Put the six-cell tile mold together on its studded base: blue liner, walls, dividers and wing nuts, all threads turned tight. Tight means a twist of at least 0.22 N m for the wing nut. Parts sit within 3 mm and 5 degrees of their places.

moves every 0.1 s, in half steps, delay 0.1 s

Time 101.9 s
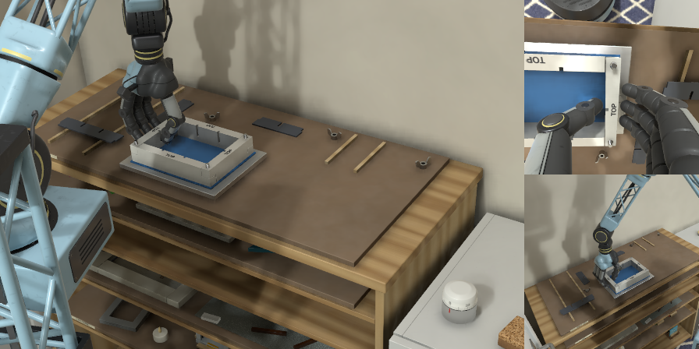C533 R429735668496600502419495558029t500473676i530525678m500525678r470525678e441576593

R503448537497536500500
R505474560496554501500
R507492568496568501500e475522538
R505500573496572498500e470528548
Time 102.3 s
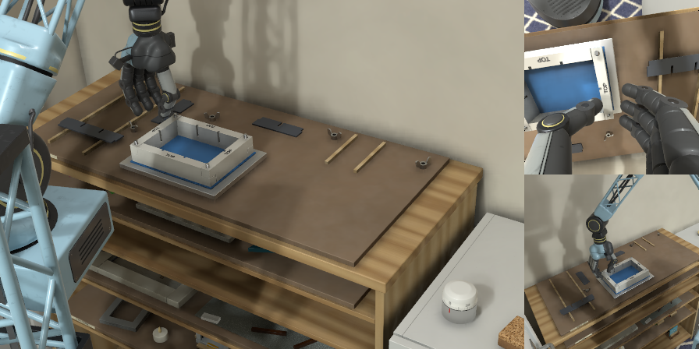C533 R429723675496600502435496576029t500473676i530525678m500525678r470525678e436572592

R507500574497572497500
R507500574499572499500
R507500574499574499500
R507500574499574499500
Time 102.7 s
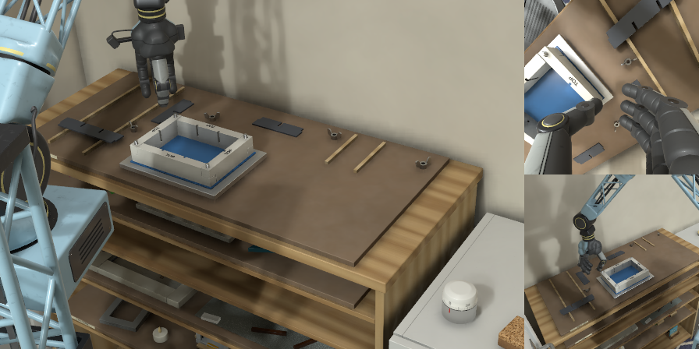C533 R431723690498600501483499598029t500473676i530525678m500525678r470525678e430579602

R504500574499572496500
R504502565499572496500
R503510558500568497500
R504532547501548499500
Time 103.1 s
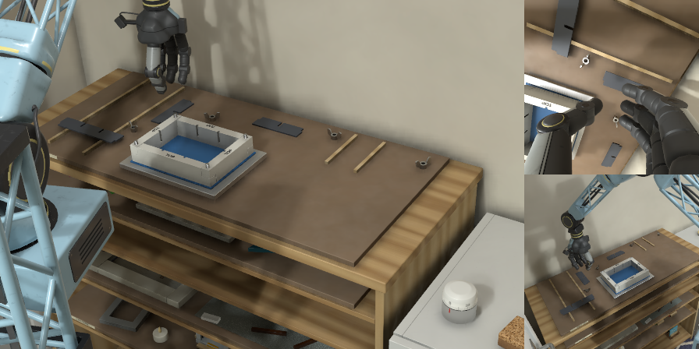C533 R432724705499600499536501593029t500473676i530525678m500525678r470525678e421587612

R504552534501526499500
R503542519
hold
hold
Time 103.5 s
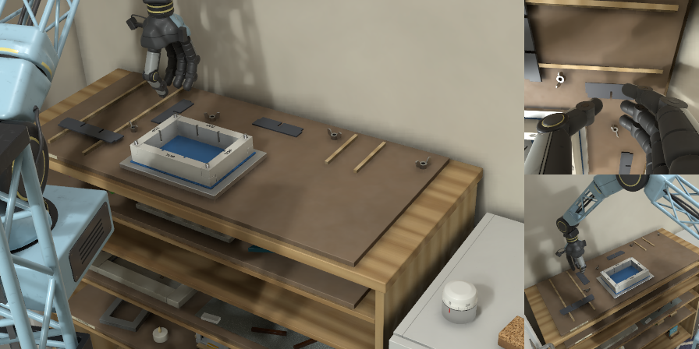C533 R433732713500600499557501582029t500473676i530525678m500525678r470525678e418597619

R500498497500500500500
hold
hold
R500522497
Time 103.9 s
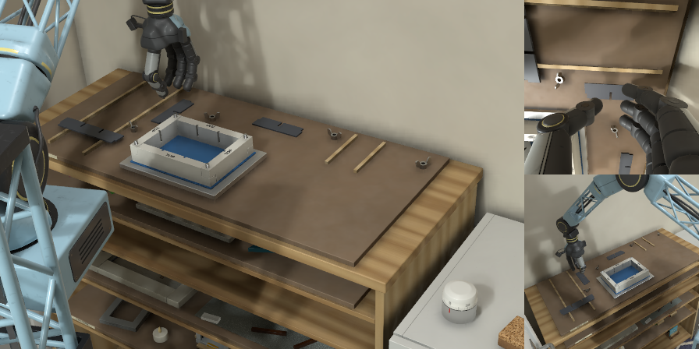C533 R433732713500600500557500582029t500473676i530525678m500525678r470525678e418596619

R500546494
R500556494
R500544497
R500530497
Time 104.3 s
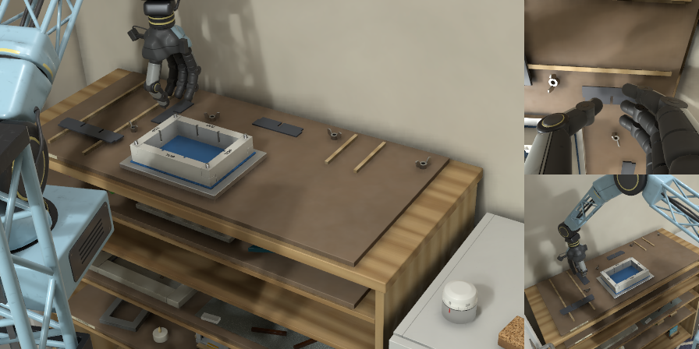C533 R433739712500600499557501582029t500473676i530525678m500525678r470525678e419600621

R501524499
hold
hold
hold
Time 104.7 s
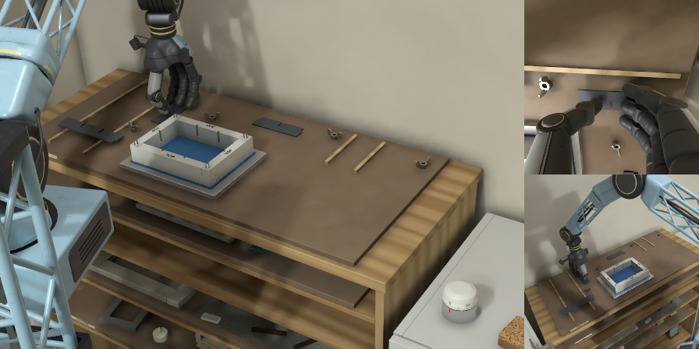C533 R433744712500600500557500582029t500473676i530525678m500525678r470525678e419603623

R502504496
R510504484
R516504470m500501501
R521504463
R519504464
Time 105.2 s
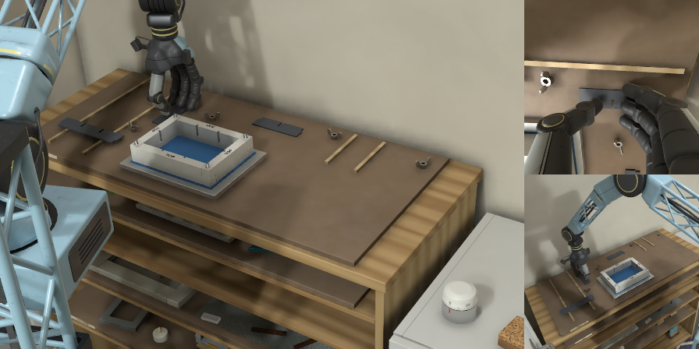C533 R435744709500600500557500582028t500473675i530525678m500525678r470525678e420601621

R513504475500500500500t500499501
R506502489
R502484496
R500462500
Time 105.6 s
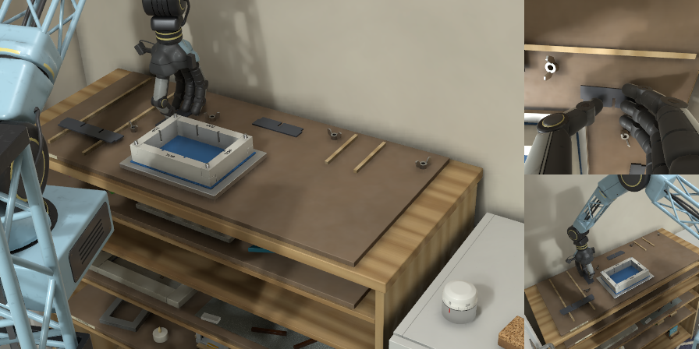C533 R437744704500600501557500582029t500473676i530525678m500525678r470525678e422598619

R500446500
R500446500
R500468500
hold
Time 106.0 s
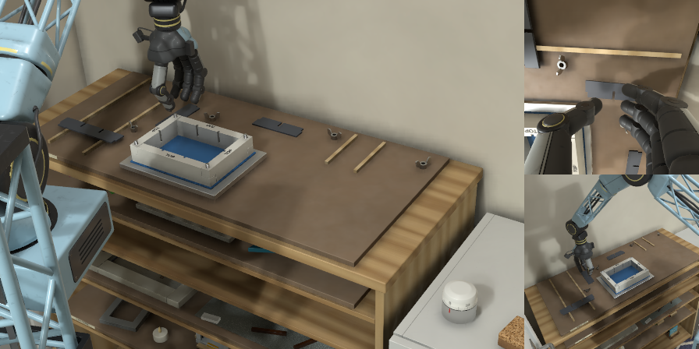C533 R437734704500600500557500582030t500472676i530525678m500526679r470525678e421592616

hold
hold
R506474498500498500500
R516452494500492500500
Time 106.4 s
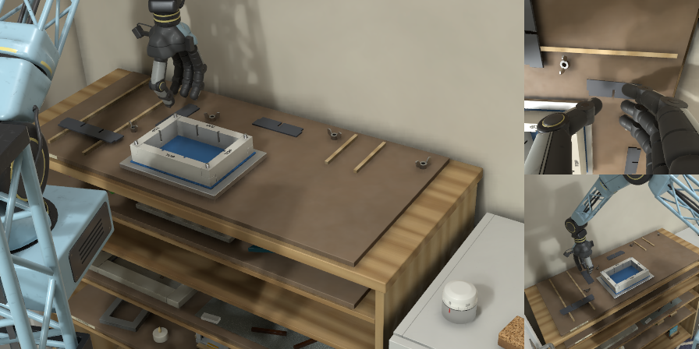C533 R437733704500600500557500582030t500472676i530525678m500526679r470525678e421592615

R543460486500468500500e540482473
R569488479500444500500
R589508474499432501500
R591510473499430501500
